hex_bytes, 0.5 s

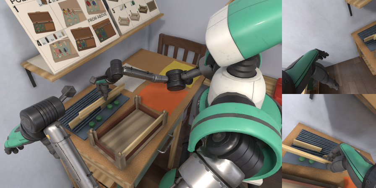R -187 636 722, -3 100 -9, -65 5 76, 4, tips 13 34 125, 20 51 123, 5 56 124, -13 77 121, -27 79 110. L -288 474 316, 0 100 0, 94 0 -33, 96, tips 15 12 123, 21 -106 124, 4 -106 125, -13 -107 122, -28 -104 102. Base. Camera 1585, 0 65 76, 100 0 0

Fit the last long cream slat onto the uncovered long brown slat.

75D4F18207FD807846FFF800800800800800800800800800800800800800800800800800800800800800000800800800800800800800800800800800800800800800800800800
